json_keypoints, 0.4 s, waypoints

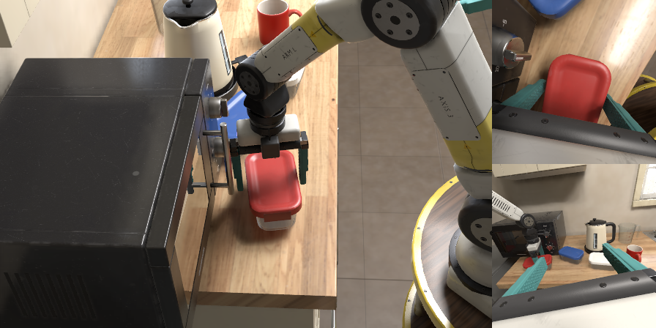R 437 -113 311, 63 75 -23, 78 -62 13, 110. L 488 296 48, 3 -3 -100, -57 -82 0, 110. Camera -299 918 1016, 60 -43 -68, -63 -77 -7
{"right": {"points": [362.1, -202.3, 338.0, 386.8, -72.8, 302.7, 487.9, -152.8, 319.1]}, "left": {"points": [484.4, 298.7, 168.1, 451.1, 242.3, 48.4, 525.6, 348.8, 48.1]}}

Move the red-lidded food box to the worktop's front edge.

{"right": {"points": [362.2, -202.3, 337.8, 386.9, -72.8, 302.6, 488.0, -152.8, 319.1]}, "left": {"points": [484.3, 298.5, 167.7, 454.7, 247.4, 47.9, 521.9, 343.5, 47.7]}}
